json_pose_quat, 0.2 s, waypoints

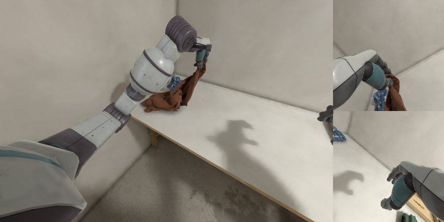R 765 -264 218, 26 7 -96, 93 25 27, 68, tips 21 14 153, 30 103 155, 6 103 155. L 842 254 319, 46 -1 -89, -89 0 -46, 0, tips 22 -45 153, 31 -67 156, 6 -64 154. Base. Head 35 40. Camera 229 49 514, 63 44 -64, 57 -82 0
{"right": {"position": [0.765, -0.264, 0.218], "rotation": [0.082, 0.601, 0.788, 0.106], "gripper": 0.068, "thumb": [0.021, 0.014, 0.153], "index": [0.030, 0.103, 0.155], "middle": [0.006, 0.103, 0.155]}, "left": {"position": [0.842, 0.254, 0.319], "rotation": [0.166, -0.688, 0.686, -0.171], "gripper": 0.000, "thumb": [0.022, -0.045, 0.153], "index": [0.031, -0.067, 0.156], "middle": [0.006, -0.064, 0.154]}, "base": [0.000, 0.000, 0.000], "head": [0.612, 0.698]}

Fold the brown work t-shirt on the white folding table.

{"left": {"position": [0.843, 0.251, 0.325], "rotation": [0.170, -0.685, 0.687, -0.174], "thumb": [0.025, -0.081, 0.137], "index": [0.028, -0.041, 0.143], "middle": [0.007, -0.055, 0.149]}}
